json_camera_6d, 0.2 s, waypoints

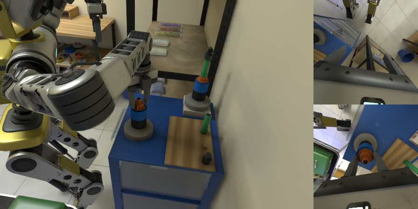R -61 -9 683, -6 78 62, 81 -32 49, 46. L -247 -294 821, -6 79 61, -34 -60 73, 110. Base. Camera 558, 6 -79 -61
{"right": {"position": [-0.061, -0.009, 0.683], "rotation": [-0.583, -0.530, 0.615, 0.810, -0.322, 0.490], "gripper": 0.046}, "left": {"position": [-0.247, -0.294, 0.821], "rotation": [-0.940, 0.160, -0.301, -0.335, -0.597, 0.729], "gripper": 0.110}, "base": [0.000, 0.000, 0.000]}

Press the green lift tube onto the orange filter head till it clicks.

{"right": {"position": [-0.058, -0.021, 0.673], "rotation": [-0.618, -0.516, 0.593, 0.784, -0.344, 0.517], "gripper": 0.046}, "left": {"position": [-0.247, -0.294, 0.821], "rotation": [-0.940, 0.160, -0.302, -0.335, -0.597, 0.729], "gripper": 0.110}, "base": [0.000, 0.000, 0.000]}
